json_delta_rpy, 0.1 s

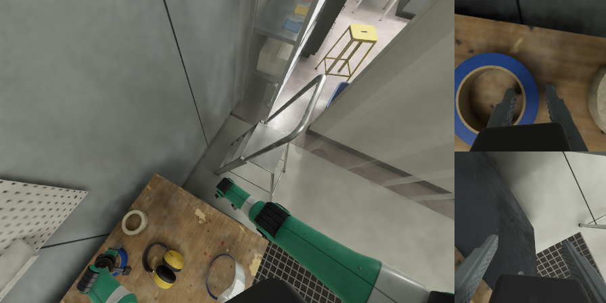R 332 -55 -13, 0 0 -100, 0 -100 0, 80. L 308 513 20, 23 27 -94, 77 -64 1, 36. Camera 251 -24 846, 33 -15 -93, -43 -90 0

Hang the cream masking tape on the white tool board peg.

{"left": {"position": {"x": -0.4, "y": -0.8, "z": 7.8}, "rotation": {"roll": 1.7, "pitch": -1.4, "yaw": 0.0}}}
